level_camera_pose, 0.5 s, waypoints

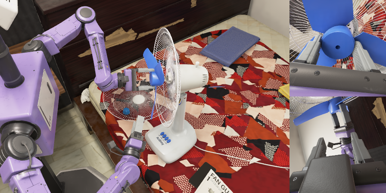R -82 915 702, 19 -17 97, -34 91 23, 56. L -24 885 923, 97 16 17, -3 81 -58, 67. Base. Camera 1361, -4 73 68, 100 6 0
R480729425519483597466591523056 L494721481597516517497581442067 B500500500

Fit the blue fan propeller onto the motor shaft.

R479729425 L502722482597515517496586449057
